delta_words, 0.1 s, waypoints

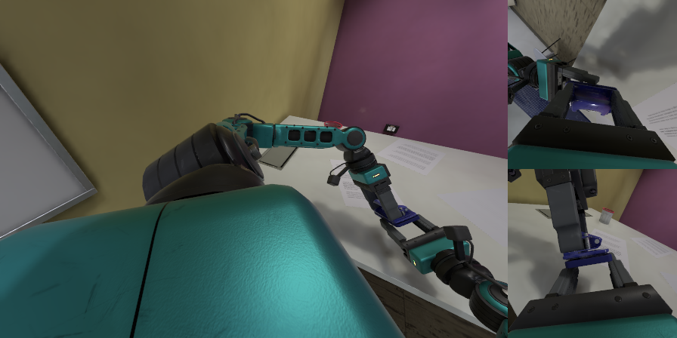R 380 393 287, -5 24 97, 88 -45 16, 54. L 347 372 308, 46 72 -52, 12 53 84, 69. Camera 489, 0 61 79, 100 0 0

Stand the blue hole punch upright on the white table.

R left 2 up 3 away 2 tipaway 0 close 10 L down 1 near 1 tipaway 0 close 10
